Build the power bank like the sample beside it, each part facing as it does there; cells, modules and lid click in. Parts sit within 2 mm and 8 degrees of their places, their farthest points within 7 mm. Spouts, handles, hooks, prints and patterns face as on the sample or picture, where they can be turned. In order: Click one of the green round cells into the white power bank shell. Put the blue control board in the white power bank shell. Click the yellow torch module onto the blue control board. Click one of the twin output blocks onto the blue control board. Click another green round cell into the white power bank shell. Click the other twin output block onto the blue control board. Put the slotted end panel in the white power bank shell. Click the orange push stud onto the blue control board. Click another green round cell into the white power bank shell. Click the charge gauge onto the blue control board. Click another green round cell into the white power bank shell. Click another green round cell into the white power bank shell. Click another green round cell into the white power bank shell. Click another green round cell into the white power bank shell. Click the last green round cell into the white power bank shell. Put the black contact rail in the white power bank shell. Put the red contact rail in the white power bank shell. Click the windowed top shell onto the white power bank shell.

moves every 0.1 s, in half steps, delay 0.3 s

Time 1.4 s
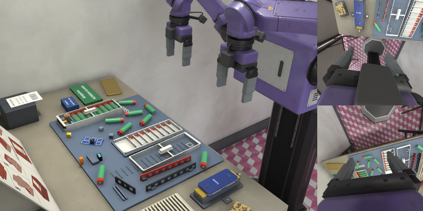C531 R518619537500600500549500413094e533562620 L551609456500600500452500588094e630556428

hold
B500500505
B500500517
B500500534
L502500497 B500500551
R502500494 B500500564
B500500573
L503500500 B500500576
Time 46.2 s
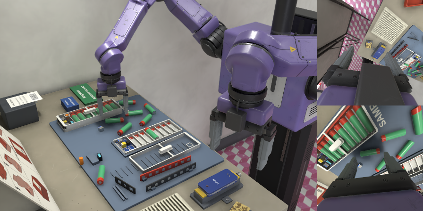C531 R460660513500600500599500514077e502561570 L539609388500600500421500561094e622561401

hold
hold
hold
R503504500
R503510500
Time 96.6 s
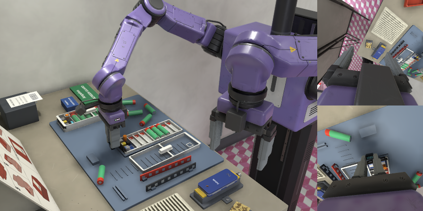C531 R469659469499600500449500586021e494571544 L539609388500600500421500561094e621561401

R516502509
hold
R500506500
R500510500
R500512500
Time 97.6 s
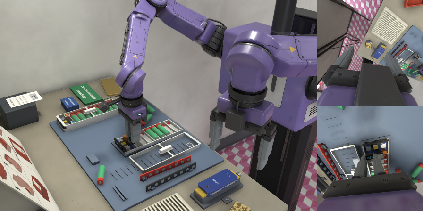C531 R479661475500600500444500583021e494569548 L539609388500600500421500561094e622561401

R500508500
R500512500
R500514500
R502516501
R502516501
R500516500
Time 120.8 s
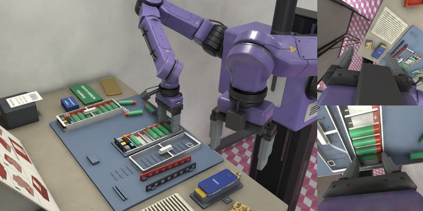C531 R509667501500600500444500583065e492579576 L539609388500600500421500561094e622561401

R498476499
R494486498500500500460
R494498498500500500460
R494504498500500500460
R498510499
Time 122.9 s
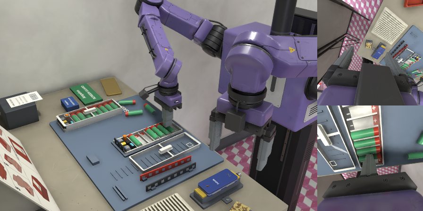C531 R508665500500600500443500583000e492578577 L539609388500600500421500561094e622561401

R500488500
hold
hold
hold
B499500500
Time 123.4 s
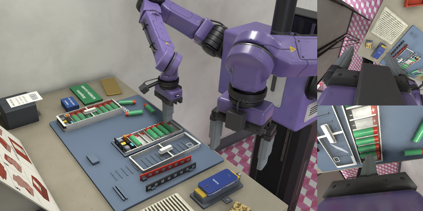C531 R508659501500600500443500583000e493577579 L539609388500600500421500561094e622561401

B490500500
B475500500
B460500500
B454500501
B458500501
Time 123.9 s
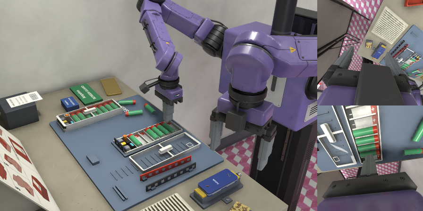C531 R509660501501600500444500583000e494577579 L540610388501600500421500561094e622561401

B472500501
hold
hold
hold
hold
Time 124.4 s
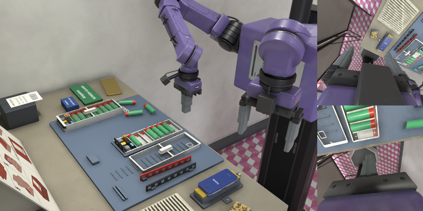C531 R526659513500600500443500582000e509577590 L557608401500600500421500561094e638561413

hold
hold
hold
hold
R494500501500496500500
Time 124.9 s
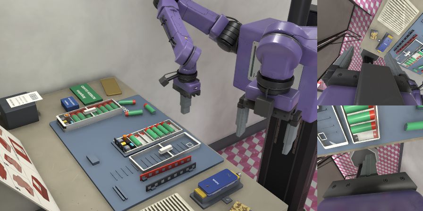C531 R525659513500600500443500582000e510577590 L556609400500600500421500561094e638561413

R485500507500488500500
R461500514500470500500
R430502522500450500540
R400504529500428500540
R381504535500414500540
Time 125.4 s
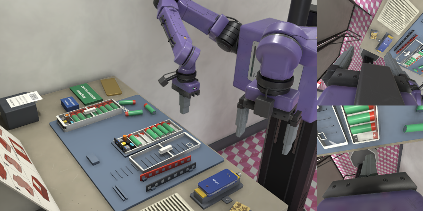C531 R523659513500600500441500580000e510577591 L555609400500600500421500561094e638561413

R370504540500404500538
R367504542500402500500
R367504542500402500500
R370504540502406501500
R390504534500418503500
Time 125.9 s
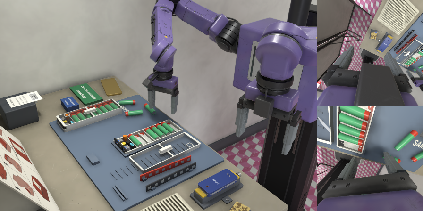C531 R499660520501600500405501532077e512581600 L555609400500600500421500561094e638561413

R414502527500436503500
R447502516499460502500
R473500507500480500500
R492502501500492500500
R497504500
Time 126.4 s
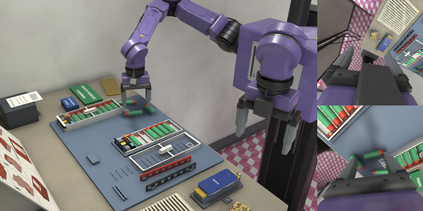C531 R478661527500600500402500478077e511582600 L555609400500600500421500561094e638561413

R500508500
R500510500
R500510500
hold
hold
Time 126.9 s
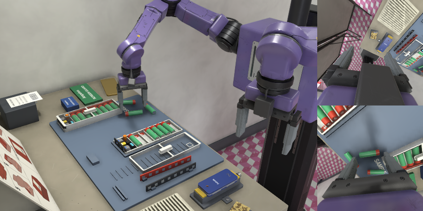C531 R477662527500600500403500475077e511582600 L555609399500600500421500561094e638561413

hold
R503504500
R504508501
R504514501
R502518501
R500520500
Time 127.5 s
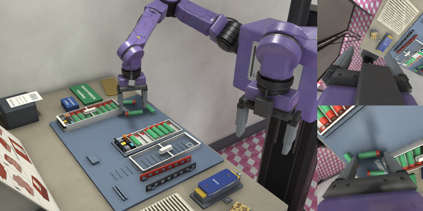C531 R477663527500600500403500475077e511583599 L555609400500600500421500561094e638561413

R500518500
R500514500
hold
R500504500
R500502500500502500460
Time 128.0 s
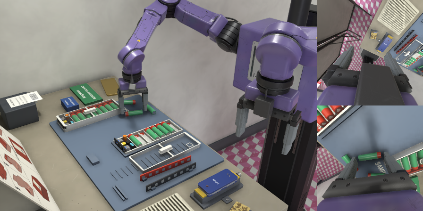C531 R477666527500600500403500475077e510584599 L555609400500600500421500561094e638561413

R500500500500502500460
R500500500500500500460
R500500500500500500490
R500500500500500500490
R500496500500500500490
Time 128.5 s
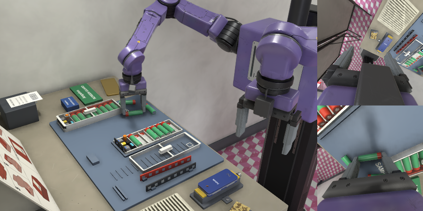C531 R477667527500600500403500475065e510584599 L555609400500600500421500561094e638561413

R500488500
R500472500
R501460498
R508454496500508500500
R518458488500516500500
R539470476500536500500
R560484461500556500500
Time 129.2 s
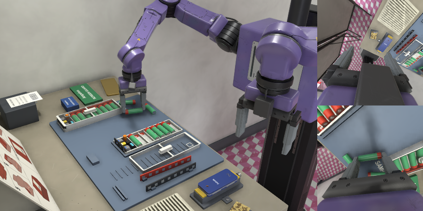C531 R477663527500600500403500475065e511582600 L555609400500600500421500561094e638561413

R580494449500576500500
R592500443500588500500
R599500438500594500500
R601500437500598500500
R600500436500596500500
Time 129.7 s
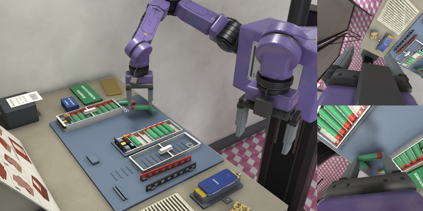C531 R485658522500600500400500503065e511580598 L555609400500600500421500561094e638561413

R594500441498592499500
R578500450498576499500
R558498463498558499500
R535500478498534499500
R518500488498518499500
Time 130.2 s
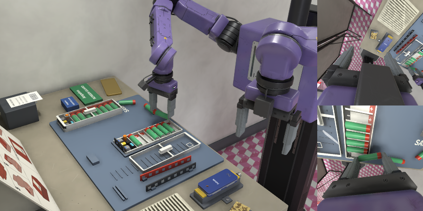C531 R507658508500600501428499569065e509576586 L555609399500600500421500561094e638561413

R507504497
R501506498500502500500
R500512500
R500514500
R500514500
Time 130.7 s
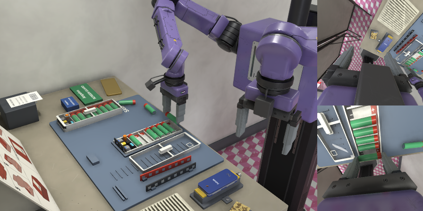C531 R514659504500600500444500583065e508575583 L555609400500600500421500561094e638561413

hold
hold
R500502500
hold
hold
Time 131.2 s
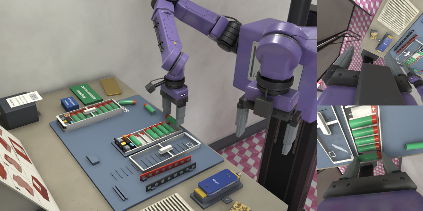C531 R513661504500600500444500583065e507576582 L555609399500600500421500561094e638561413

R502502501
R503506502500498500500
R503510502
R502514501
R500516500
R500516500
R500516500
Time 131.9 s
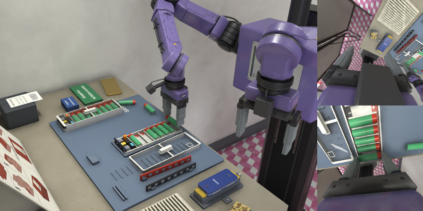C531 R514662504500600500443500582065e507577582 L555609400500600500421500561094e638561413

R500516500
R500516500
R500514500
hold
hold
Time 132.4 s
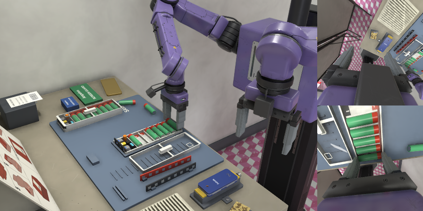C531 R514666504500600500443500582065e506578581 L555609400500600500421500561094e638561413

hold
hold
R500502500500500500510
R500500500500500500506
R500488500
R500474500
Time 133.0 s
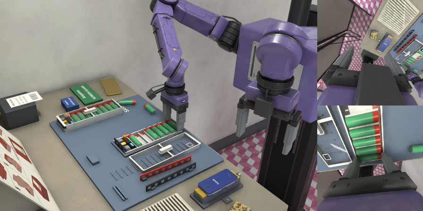C531 R514667504500600500443500582065e506578581 L555609400500600500421500561094e638561413

R497474498
R495484497500502500460
R493498495500502500460
R497504498500502500460
R498510499500500500469
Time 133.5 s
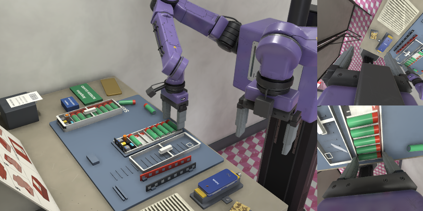C531 R514664504500600500443500582071e507577581 L555609400500600500421500561094e638561413

R500514500
R500518500
R500522500
R500524500
R500530500
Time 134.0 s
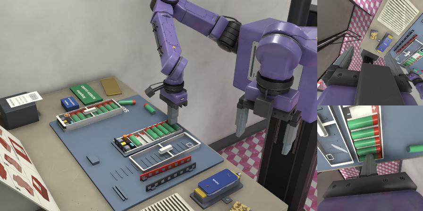C531 R513665504500600500443500582000e506578581 L555609400500600500421500561094e638561413

hold
R500532500
hold
hold
R499514502
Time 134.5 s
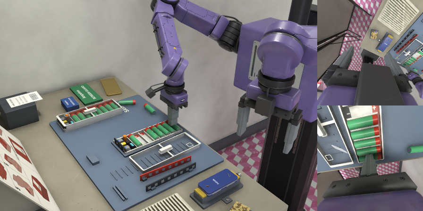C531 R513666504499600500443500582000e506578580 L556609400500600500421500561094e638561413

R499498502
R494492505501498498500
R485486514501490498500
R464476536500474500500
R441472561500456500540
R413476588500438500540
R396486605500426500540
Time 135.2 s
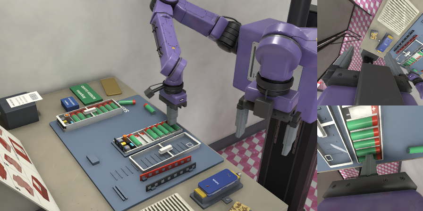C531 R512665504500600500442500582000e507578581 L555609399500600500421500561094e638561413

R385494612500418500533
R385500617500416500500
R385500617502414501500
R387502613503418500500
R398500602502426501500
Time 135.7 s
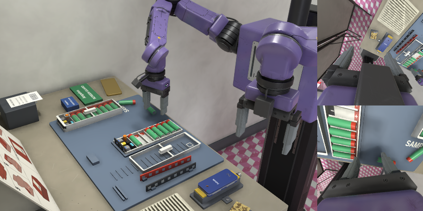C531 R495661521500600500414500551071e512581600 L555609400500600500421500561094e638561413

R414500586502438501500
R444500558502458501500
R466500534502476501500
hold
R495502504
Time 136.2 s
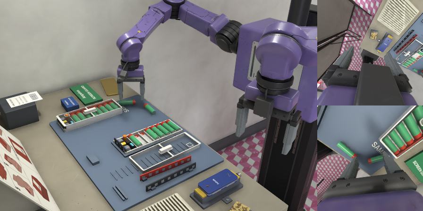C531 R473661542500600499400500498071e517589612 L555609400500600500421500561094e638561413

R499506502
R500512500
R500512500
hold
R500504500
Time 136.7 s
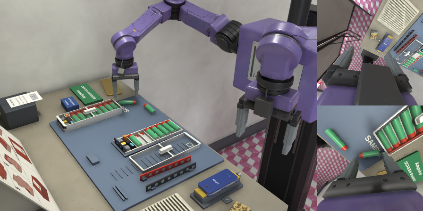C531 R469661547500600500401500488071e518590613 L555609399500600500421500561094e638561413

hold
hold
R503504502
R505508503
R505512503
R502516501
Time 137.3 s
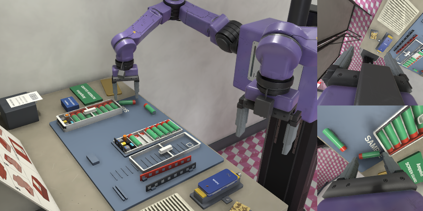C531 R469663547500600500401500488071e517590613 L555609400500600500421500561094e638561413

R500518500
R500518500
R500514500
R500510500
hold
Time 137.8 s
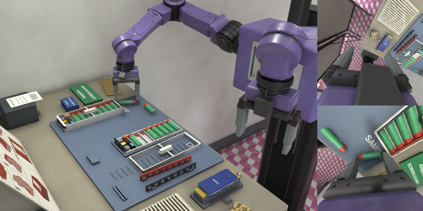C531 R470666547500600500401500488071e517591613 L555609400500600500421500561094e638561413

R500502500500500500460
R500500500500500500460
R500500500500500500460
R502500501500500500490
R502498501500500500490
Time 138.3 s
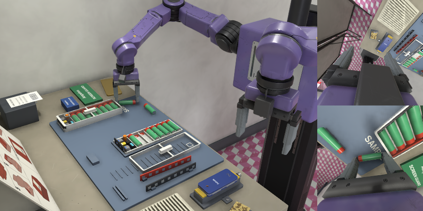C531 R470667547500600500401500488065e517592613 L555609400500600500421500561094e638561413

R502494501500500500490
R500486500
R500470500
R500456497500498500500
R504454488500490500500
R509460474500476500500
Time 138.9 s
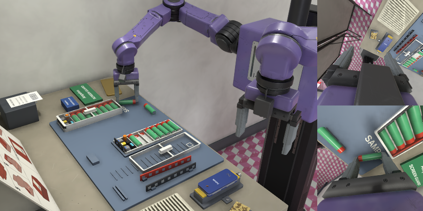C531 R470667547500600500401500488065e517592614 L555609400500600500421500561094e638561413

R516474450500452500500
R524486429500430500500
R528496409500412500500
R532500400500402500500
R534500394498398499500
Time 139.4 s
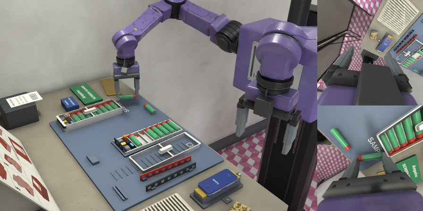C531 R471659544500600500403500477065e517588612 L555609400500600500421500561094e638561413

R535500392498396499500
R534500391498396499500
R534500391498394499500
R534500391498394499500
R535500392498394499500
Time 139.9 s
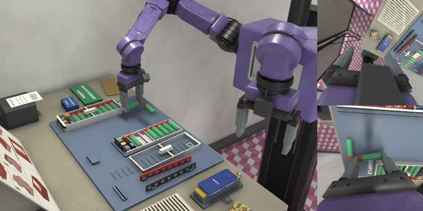C531 R477658524500600501438501421065e511579597 L555609400500600500421500561094e638561413

R535498392497396500500
R533498396497398500500
R530498406497410500500
R523500423498426499500
R517500448500450500500
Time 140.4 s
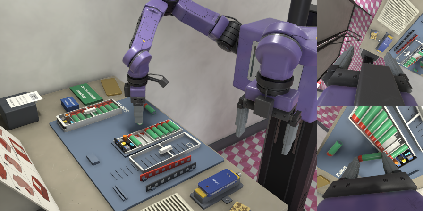C531 R484658502500600501509501400065e507575577 L555609399500600500421500561094e638561413

R508500471500472500500
R503502490
R500504497
R500510500
R500514500
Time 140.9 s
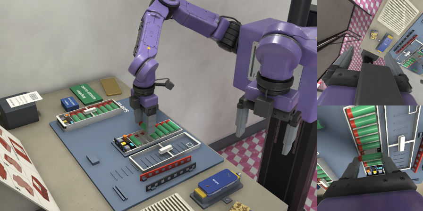C531 R489658487500600500556500417065e506575564 L555609399500600500421500561094e638561413

R502514501
R500512500
hold
hold
hold
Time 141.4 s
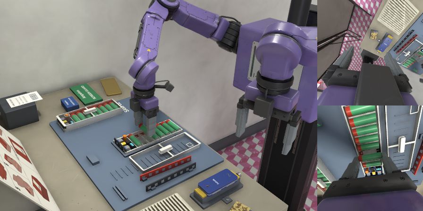C531 R489660487500600500556500417065e506576564 L555609399500600500421500561094e638561413

hold
R502502501500498500500
R502504504
R502510504
R500512503500498500500
R500516500
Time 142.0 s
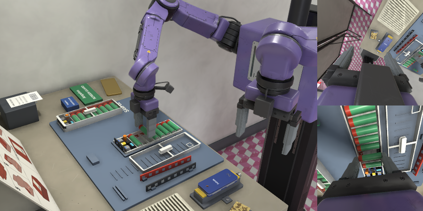C531 R489662487500600500557500418065e506577564 L555609399500600500421500561094e638561413

R500516500
R500518500
R500516500
R500514500
R500512500
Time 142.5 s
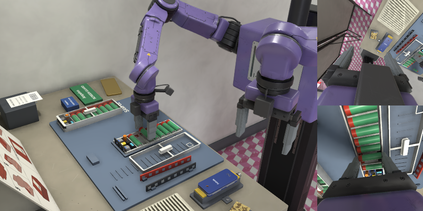C531 R489664487500600500557500418065e505578563 L555609399500600500421500561094e638561413

hold
hold
hold
R500502500500500500510
R500502500500500500506
